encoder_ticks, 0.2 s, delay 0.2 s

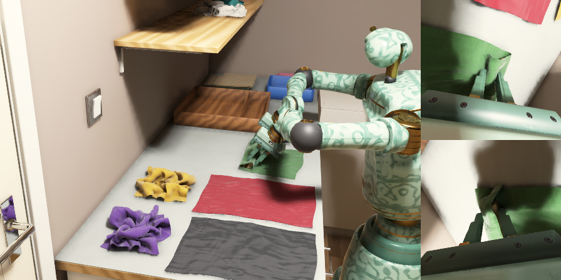R joints 105 26 -97 114 83 -103 37, 568 -72 29, 58 -3 -81, -81 4 -58, 32. L joints 109 27 -103 114 80 -92 29, 570 73 24, 57 -3 -82, 82 -4 57, 21. Torso joints 193. Base. Camera 466 1579 740, 16 -91 -39, -98 -19 3
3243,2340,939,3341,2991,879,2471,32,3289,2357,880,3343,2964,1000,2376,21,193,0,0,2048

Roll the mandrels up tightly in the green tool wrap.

3243,2340,939,3341,2990,880,2470,32,3288,2356,880,3342,2963,1002,2373,14,193,0,0,2048
